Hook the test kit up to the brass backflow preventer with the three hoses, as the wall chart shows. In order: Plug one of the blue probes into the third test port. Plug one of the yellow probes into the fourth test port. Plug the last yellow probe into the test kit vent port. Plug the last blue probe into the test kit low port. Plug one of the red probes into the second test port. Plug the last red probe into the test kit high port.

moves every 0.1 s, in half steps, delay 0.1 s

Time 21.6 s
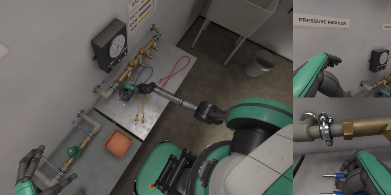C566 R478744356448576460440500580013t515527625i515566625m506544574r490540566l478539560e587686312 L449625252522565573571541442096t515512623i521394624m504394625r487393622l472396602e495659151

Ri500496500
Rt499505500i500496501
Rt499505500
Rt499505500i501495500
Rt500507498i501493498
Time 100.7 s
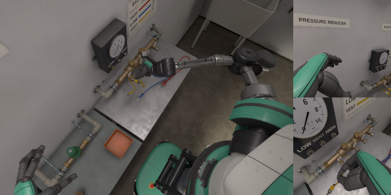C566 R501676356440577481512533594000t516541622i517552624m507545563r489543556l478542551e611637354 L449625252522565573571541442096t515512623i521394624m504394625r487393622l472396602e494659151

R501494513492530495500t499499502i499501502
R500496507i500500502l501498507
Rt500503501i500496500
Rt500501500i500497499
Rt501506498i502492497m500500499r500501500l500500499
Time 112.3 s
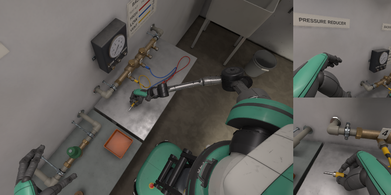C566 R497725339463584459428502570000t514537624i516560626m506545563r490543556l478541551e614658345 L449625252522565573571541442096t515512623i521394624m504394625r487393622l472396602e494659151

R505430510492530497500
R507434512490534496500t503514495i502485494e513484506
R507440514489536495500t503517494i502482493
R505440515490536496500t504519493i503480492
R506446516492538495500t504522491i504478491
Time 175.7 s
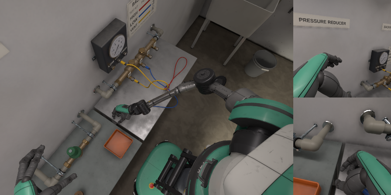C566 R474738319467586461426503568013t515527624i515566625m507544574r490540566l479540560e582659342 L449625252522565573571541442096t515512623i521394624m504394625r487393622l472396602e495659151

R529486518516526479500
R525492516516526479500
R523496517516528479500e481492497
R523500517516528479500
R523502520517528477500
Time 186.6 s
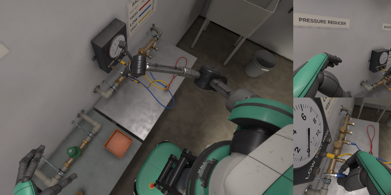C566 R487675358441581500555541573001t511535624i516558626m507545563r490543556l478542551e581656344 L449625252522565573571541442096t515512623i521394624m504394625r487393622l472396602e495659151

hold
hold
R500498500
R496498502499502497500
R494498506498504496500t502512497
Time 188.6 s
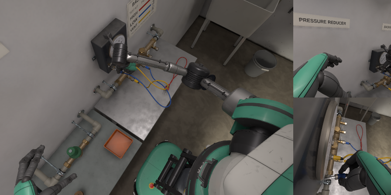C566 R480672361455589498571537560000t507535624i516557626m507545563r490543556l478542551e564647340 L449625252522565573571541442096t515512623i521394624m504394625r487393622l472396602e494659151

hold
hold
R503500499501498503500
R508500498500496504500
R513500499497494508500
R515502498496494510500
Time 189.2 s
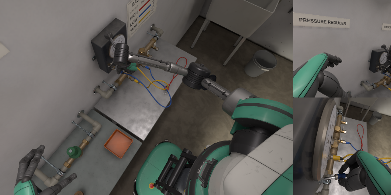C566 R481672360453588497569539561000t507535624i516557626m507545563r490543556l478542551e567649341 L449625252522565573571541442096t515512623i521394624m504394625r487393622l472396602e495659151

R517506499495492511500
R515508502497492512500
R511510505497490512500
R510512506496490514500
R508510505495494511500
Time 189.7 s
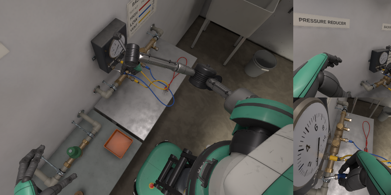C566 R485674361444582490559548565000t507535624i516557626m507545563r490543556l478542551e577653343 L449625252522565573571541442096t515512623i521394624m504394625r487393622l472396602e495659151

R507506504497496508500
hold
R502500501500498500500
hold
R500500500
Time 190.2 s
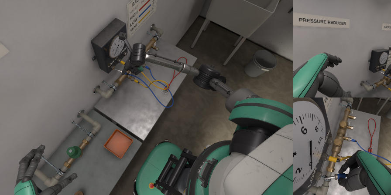C566 R486675361441579487555552566000t508535624i516557626m507545563r490543556l478542551e579654344 L449625252522565573571541442096t515512623i521394624m504394625r487393622l472396602e495659151

hold
hold
hold
hold
hold
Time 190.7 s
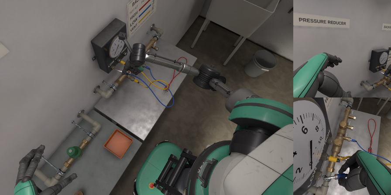C566 R486675361441580487555551566000t508535624i516557626m507545563r490543556l478542551e579654344 L449625252522565573571541442096t515512623i521394624m504394625r487393622l472396602e495659151

hold
R499500502
R498500503
R497500508
R496502510
R495502508
R493500507
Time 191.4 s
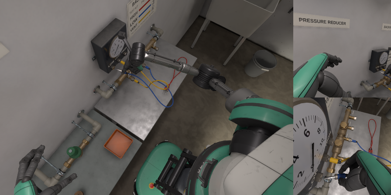C566 R485676363441580487555551566000t508535624i516557626m507545563r490543556l478542551e579654344 L449625252522565573571541442096t515512623i521394624m504394625r487393622l472396602e495659151

R492498505
R493496500
R493494496t508513497
R494492494
R495492492
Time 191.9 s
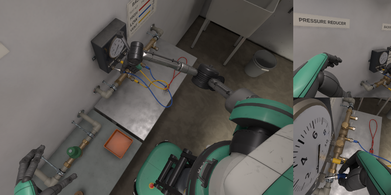C566 R483675363441580487555551566001t509535624i516557626m507545563r490543556l478542551e577653343 L449625252522565573571541442096t515512623i521394624m504394625r487393622l472396602e495659151

R495492492
R495492492
R494492494
R492492495
R491494499t503511497i501490497
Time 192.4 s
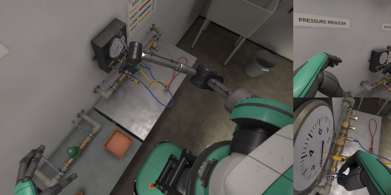C566 R482673361441580487555551566001t512535625i516558626m507545563r490543556l478542551e575653343 L449625252522565573571541442096t515512623i521394624m504394625r487393622l472396602e495659151

R493496500t502508498i501493498
Rt502509497i502491497m499500501r500499501l501499501
R502500501i502489496
Rt502509497
hold
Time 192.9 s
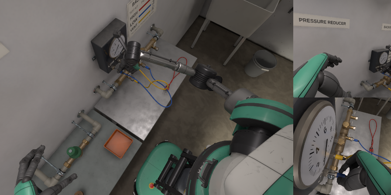C566 R481673361441580487555551566001t512535625i516558626m506545564r490542557l479541552e574653343 L449625252522565573571541442096t515512623i521394624m504394625r487393622l472396602e495659151

Rt501510497
hold
hold
R501500498502504504500
R499504497506506509500t500509498i501491498
R499508494509508513500t501508498i501492498m500500501
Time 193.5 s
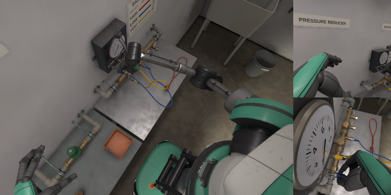C566 R481673361438578490555552566002t512535625i516558626m506545564r490542557l479541552e575654343 L449625252522565573571541442096t515512623i521394624m504394625r487393622l472396602e495659151

R498510492510510514500t501507498i501493498m500500502r500500501l500500501
R497510493511510512500t502506498i501494498m500499503r500499502l500499502
R497510493508506510500m500499503r500499503
R496508495504504505500t502506499i501495499m500499503r500499503l501499502
Rm500500503l501499502
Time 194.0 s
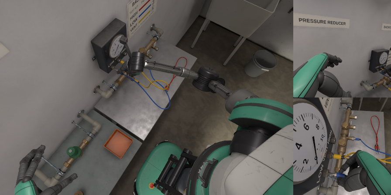C566 R481674360431572501555552566001t513534625i516558626m506544567r490541560l479540554e579657342 L449625252522565573571541442096t515512623i521394624m504394625r487393622l472396602e495659151

Rt501505499r500500502
Rm500500502l500500502
Ri500495498r500500502
R497508498502500501500m500500502
R497510498504502505500
R497510498504504505500t502504499i501496499l500500501
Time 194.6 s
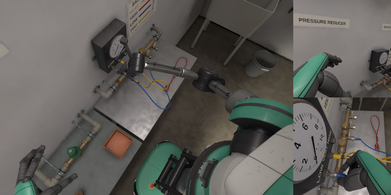C566 R481674360430571502555552566002t513534625i516558626m506544571r490541563l479540557e580658342 L449625252522565573571541442096t515512623i521394624m504394625r487393622l472396602e495659151

R495510497504504505500
R495508497
R497506498502502501500r500499501
Rm500500501
Ri500496499
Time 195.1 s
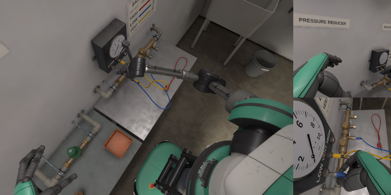C566 R480675360428569507555551566002t514534625i516559626m506544571r490541564l478540558e580659342 L449625252522565573571541442096t515512623i521394624m504394625r487393622l472396602e495659151

hold
hold
hold
hold
hold
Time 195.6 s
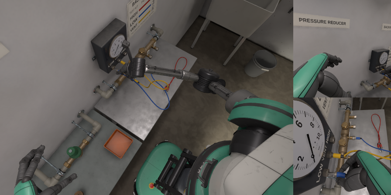C566 R480675360428569507555551566002t514534625i516559626m506544572r490540564l478540558e580659342 L449625252522565573571541442096t515512623i521394624m504394625r487393622l472396602e494659151

hold
R499498502495498492500t502506499i501494499
R496494502491496487500t502511497i502490497m500500499r500501499l500500499
R492492505493496488500t502514496i502487496m500500497r500500497l500500498
R488494504t502514496i502487495l501501498
R487496506498500499500t503516495i503484494m500500497r499500497l501501498
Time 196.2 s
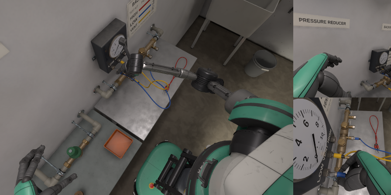C566 R480675360433574502557550565000t513536625i516558626m506544570r491541562l478540556e576657341 L449625252522565573571541442096t515512623i521394624m504394625r487393622l472396602e495659151

R487498506t503518494i503482493m500500497r499500497l501501498
Rt504520493i504479492m500500497l500500498
Rt504521492i504477490m500500497r500501497l500500498
Rt504523490i503474488m500500497l500500498
Rt504524490i501473488m500500497r500501498l500501498
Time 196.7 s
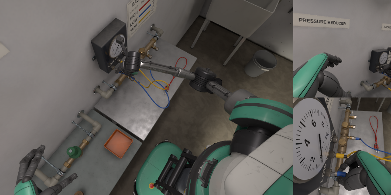C566 R478675361433574501557551564000t513538624i516558626m506544566r490541558l478541553e575656341 L449625252522565573571541442096t515512623i521394624m504394625r487393622l472396602e495659151

Rt505521492i504477491r500501498l500501498
Rt505523491i504475489m500501498
Rt505524490i503474488r500501499
Rt502512496i501486495
R500498500t501500500i501500500m500499501r500500501l500500501
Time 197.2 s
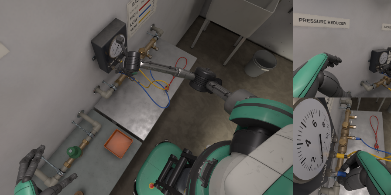C566 R478675361433574501557551564000t512538624i517558626m506545563r490542556l478542551e575656341 L449625252522565573571541442096t515512623i521394624m504394625r487393622l472396602e495659151

R500498500500500500500t501499500i501501500m500499501
Rt501499500i501501500
R505500496502498504500t500498500i500501500
R516500489505494510500t500497500i500502500
R526500486507492514500t501495500i499504499m500500502r500498503l501498502
R530498483509492515500t502496500i499503498m500499507r500499504l500499503
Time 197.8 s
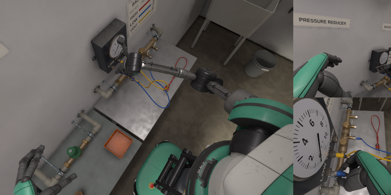C566 R480674360429571501553552567004t512534624i517563627m506544564r490542557l478542552e581659342 L448625252522565573571541442096t515512623i521394624m504394625r487393622l472396602e494659151

R523498486507494512500i499501499l501498505e543506511
R512498493504496505500i499499500m500500504r500500502
Rt501499500m500500502r500501504l501499504
Rm500500502
hold
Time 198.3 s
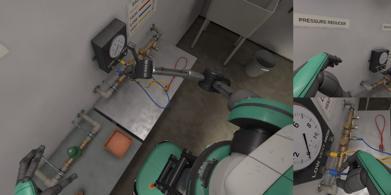C566 R483674357425566502547552571008t515531624i516564626m506543571r490541563l479539558e586659343 L449625252522565573571541442096t515512623i521394624m504394625r487393622l472396602e495659151

R500500500t500505500i500494500m500501503r500499502l500500501
R500502500t500505500r500499502
Ri500493500
Rt500504500i500499499
Rt500504500
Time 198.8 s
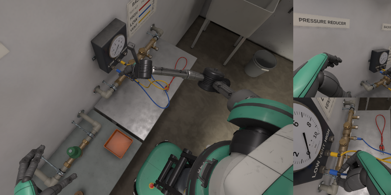C566 R483674358425566502547552571001t515535624i516559626m506544574r490540566l478539560e586660343 L449625252522565573571541442096t515512623i521394624m504394625r487393622l472396602e495659151

R498500499t500504500i500500499
R497500501t500504500
R492498505t500504500
R487498509t500503499i500497499
R484500511t502509497i502490497m500500498r500500498l500500498
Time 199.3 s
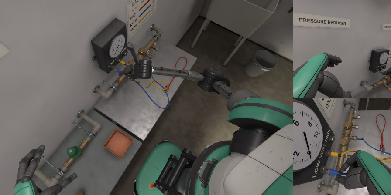C566 R482674358425566502547552571000t514539625i515560626m506544574r490540566l478539560e585659343 L449625252522565573571541442096t515512623i521394624m504394625r487393622l472396602e494659151

R479500515t503514495i503484495m500500497r500500497l501500497
R473500516t504518493i504480493
R470498517t504520492i504478492m500500497r500500497l501501497
R474498514t505522490i504476490m500500497r500500497
R486498510t504523490i503474489m500500497l500500498
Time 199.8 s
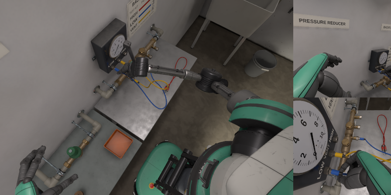C566 R479675360425567501548552571000t512542623i517560626m506544570r490540562l479540556e582659342 L449625252522565573571541442096t515512623i521394624m504394625r487393622l472396602e495659151

R499498502m500500497r500500497l500500498
R507498497m500500497l500500498
R510498495
R512496493m500500497r500501497l500501498
hold
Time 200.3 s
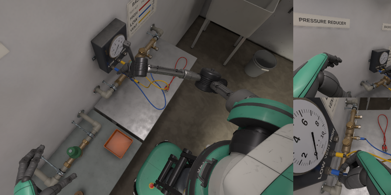C566 R479675360425566502547552571000t513542624i518559626m507544566r490540559l479540553e583660343 L448625252522565573571541442096t515512623i521394624m504394625r487393622l472396602e494659151

hold
Rm500501498r499501499l500501499
hold
R506494499t504518492i502479491m500501500
R502490504t502504497i500493496m500499505r500499502l500500502
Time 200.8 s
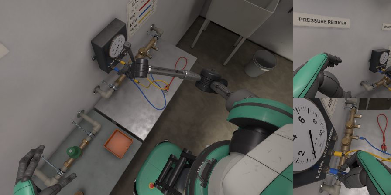C566 R480675359425566501547552571000t514544623i518555625m507545563r490542556l478542551e584660342 L448625252522565573571541442096t515512623i521394624m504394625r487393622l472396602e495659151

Rt501488501i498506500m500500506r500499507l501498504
R504490505t501483502i499512501m500499509r500499506l501497507
Rt501482502i498512501r500499505
Rt500490501i499509501m500499504r500500503l500499504
R500500500t500497500i500503500m500500502r500500502
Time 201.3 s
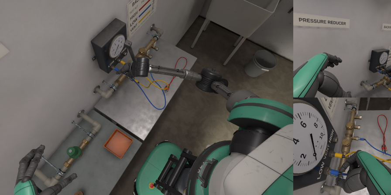C566 R480674360425566502547552571012t515528625i515566625m507544573r490540563l479539558e584659343 L449625252522565573571541442096t515512623i521394624m504394625r487393622l472396602e495659151

Ri500499500r500500502
Rt500501500
hold
hold
hold
